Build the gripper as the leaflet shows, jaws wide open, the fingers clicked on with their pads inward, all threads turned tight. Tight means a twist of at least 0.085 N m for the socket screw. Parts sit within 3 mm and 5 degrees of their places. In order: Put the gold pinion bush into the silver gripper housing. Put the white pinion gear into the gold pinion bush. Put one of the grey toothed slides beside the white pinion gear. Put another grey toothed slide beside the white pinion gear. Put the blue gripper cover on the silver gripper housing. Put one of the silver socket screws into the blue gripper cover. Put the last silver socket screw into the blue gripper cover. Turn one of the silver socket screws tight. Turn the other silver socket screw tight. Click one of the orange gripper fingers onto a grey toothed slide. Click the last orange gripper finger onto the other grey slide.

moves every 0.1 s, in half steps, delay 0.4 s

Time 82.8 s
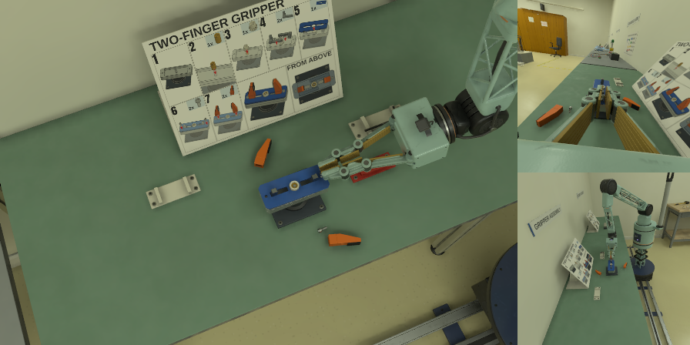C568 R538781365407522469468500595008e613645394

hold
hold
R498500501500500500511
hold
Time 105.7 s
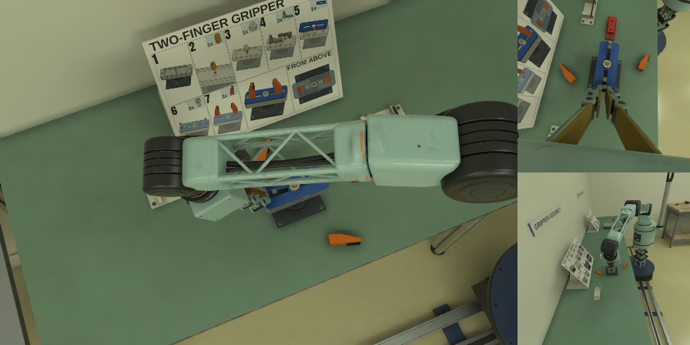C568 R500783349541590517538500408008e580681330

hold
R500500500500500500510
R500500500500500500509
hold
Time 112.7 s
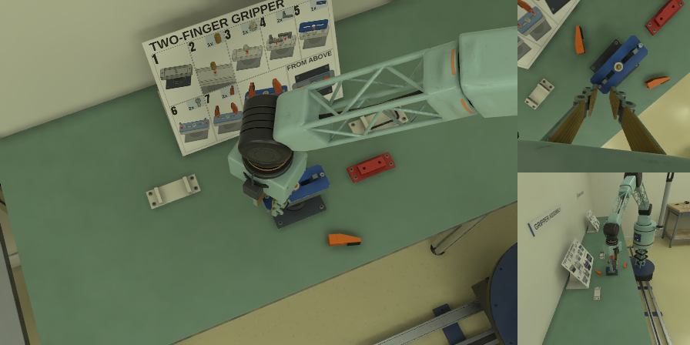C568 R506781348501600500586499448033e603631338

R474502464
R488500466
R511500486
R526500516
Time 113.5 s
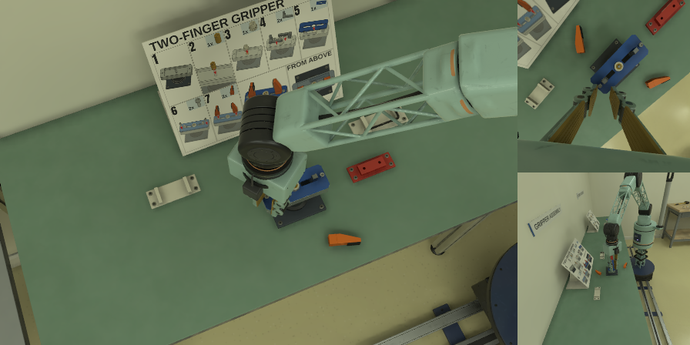C568 R506782348500600500586500448033e603631338

R472502465
R481502471
R495500489
hold
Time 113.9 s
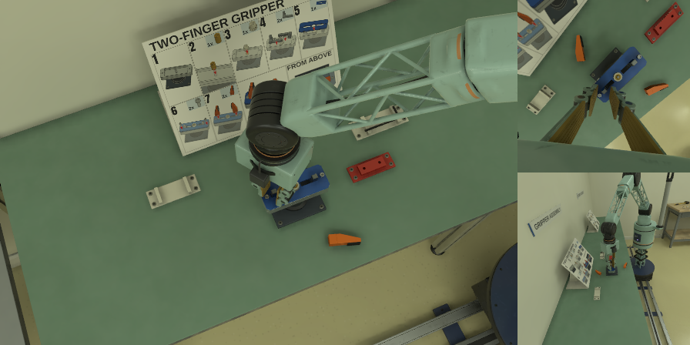C568 R507782352501600499585499448032e604631341

hold
R507502496
R516502497
R525500515
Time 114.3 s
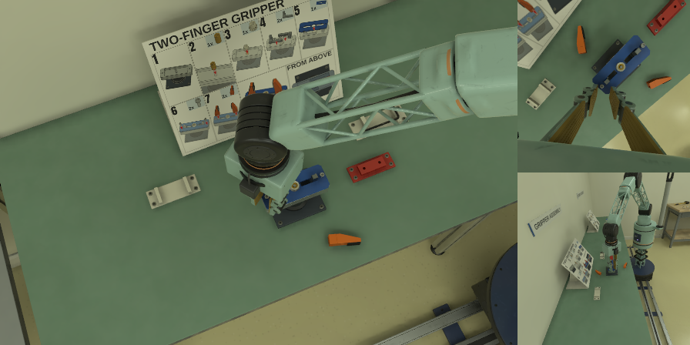C568 R504782347501600499585498448032e601634337

R530500534
R518498533
R499498516
R480498487
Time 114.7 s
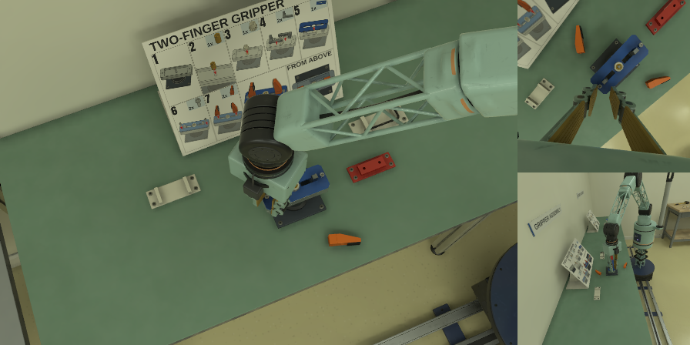C568 R505782347500600499585499448033e602632337

R474500466
R490500465
R511502486
R523500515
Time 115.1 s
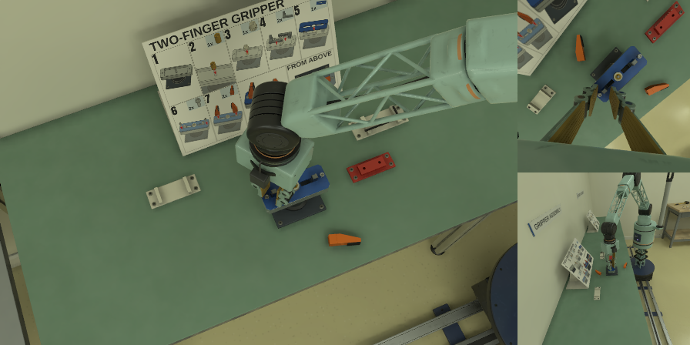C568 R507782352500600499585499448032e604631340

R530502534
R518502533
R500500518
R480504487
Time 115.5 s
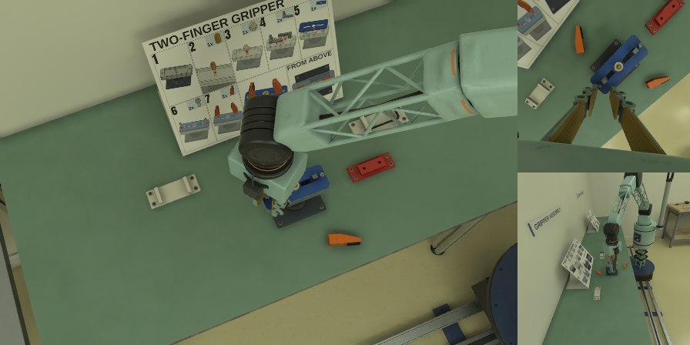C568 R505782347501600500585499448033e602632337

R476500465
R490498465
R510500484
R523500515
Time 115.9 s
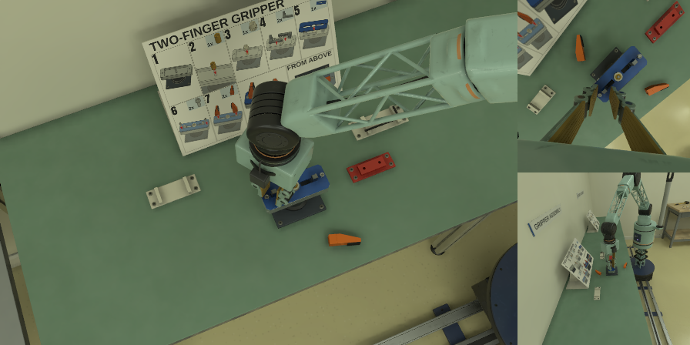C568 R506782351501600499585499448032e603632340

R531500536
R519500535
R499502516
R480502485
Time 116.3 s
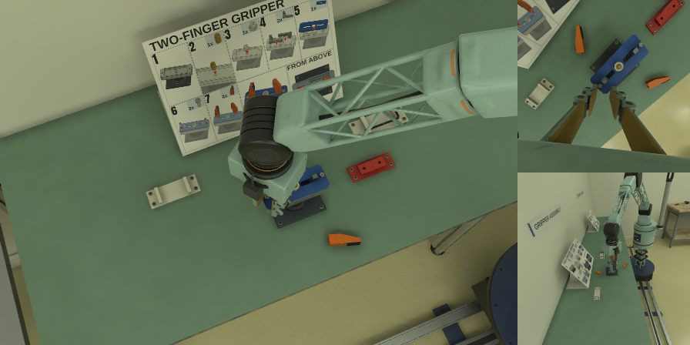C568 R505782347501600500585499448033e602632337

R474500466
R490500465
R510502484
R523500515
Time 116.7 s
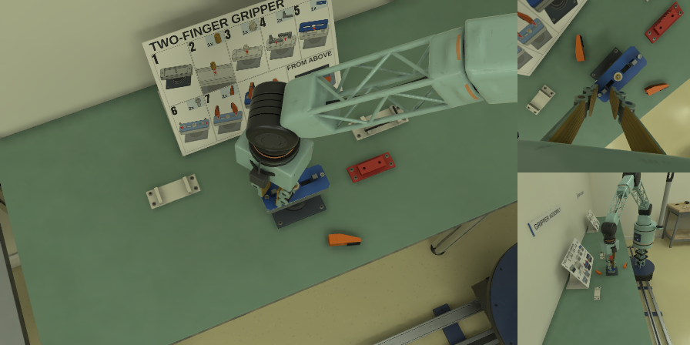C568 R507782352501600499585499448032e604631340

R531500536
R519500535
R499498516
R480500487
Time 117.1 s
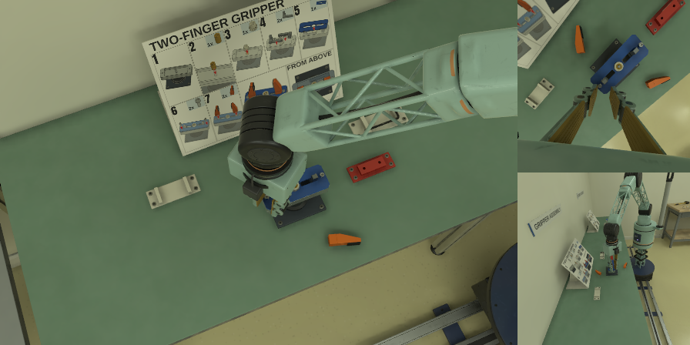C568 R506782348501600500586499448033e603632338

R473504467500500496486
R479504475502500499500
R486506498504500503500
hold
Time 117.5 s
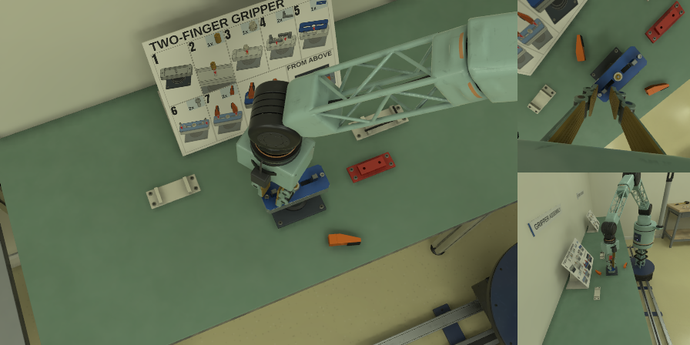C568 R506782351500600499585499448032e603632340

hold
hold
R500500500500500500491
R500500500500500500483
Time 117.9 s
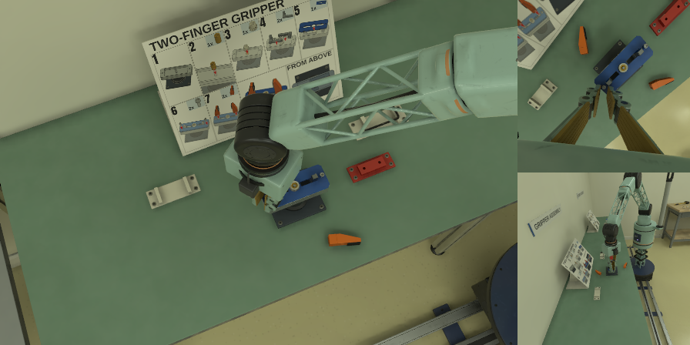C568 R503783348500600500585500448017e601634338

hold
hold
hold
hold
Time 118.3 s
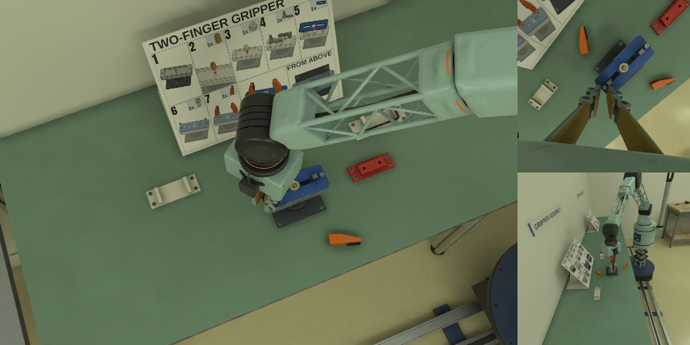C568 R502783348500600500585500448015e601634338

R500500500500502500500
R499500503500514500500
R499500503500528500500
R497500504500534500500
R496500502500534500500
R499500503500532500500
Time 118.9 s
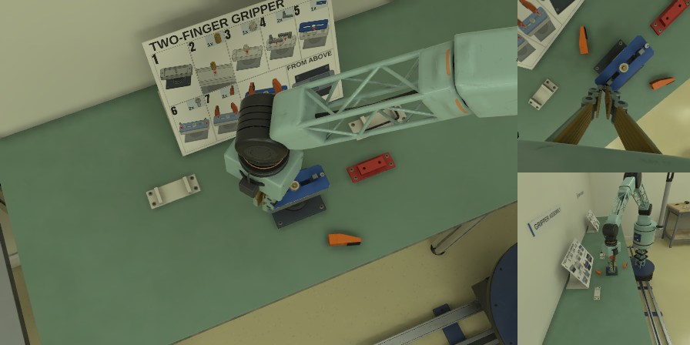C568 R502783348500600500585500448008e601634338

R499500503501532502500
R499500503501534502500
R499500503500534500500
R499502503499532498500
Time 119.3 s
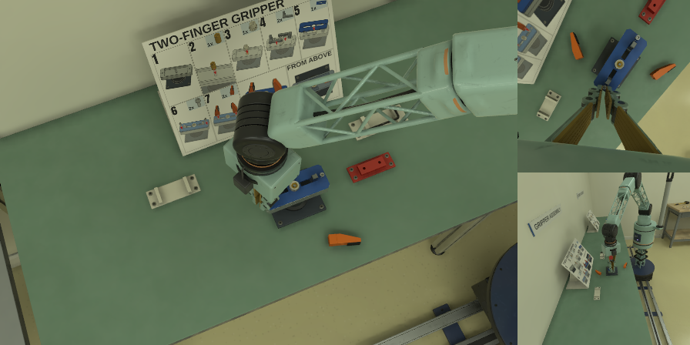C568 R502783349501600500571500430008e601635338

R499502503500530500500
R500502500501520502500
R500502500
hold
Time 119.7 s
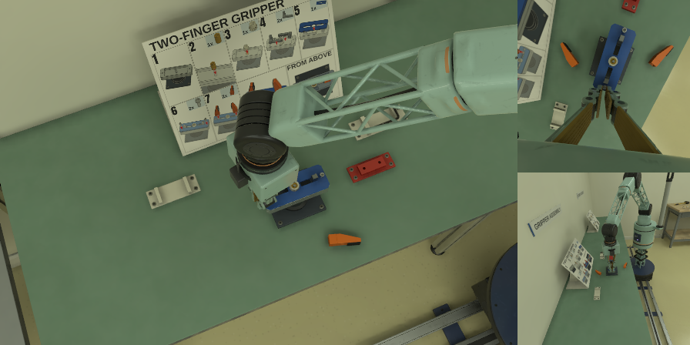C568 R501782350500600500549500413007e601635339

hold
R500502500499516498500
R499502503499530498500
R499502503500536500500
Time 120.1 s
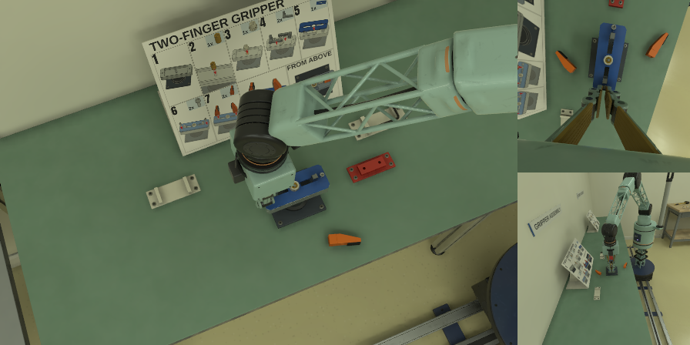C568 R501782350499600500539501408007e601635339

R499502503501536502500
R501502502501536502500
R501502502499536498500
R501502502499536498500
